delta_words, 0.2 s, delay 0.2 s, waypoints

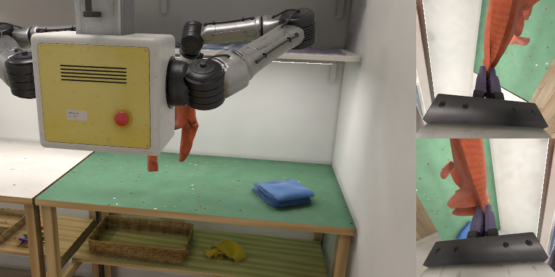R -75 200 1467, -17 74 65, 12 -64 76, 4. L -294 200 1500, 35 74 58, -11 65 -75, 4. Base. Camera 1456, 1 29 96, 100 -3 0

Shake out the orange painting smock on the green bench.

R left 3 up 4 near 23 tipaway 0 close 2 L left 3 up 4 near 23 tipnear 1 close 4 B500500500
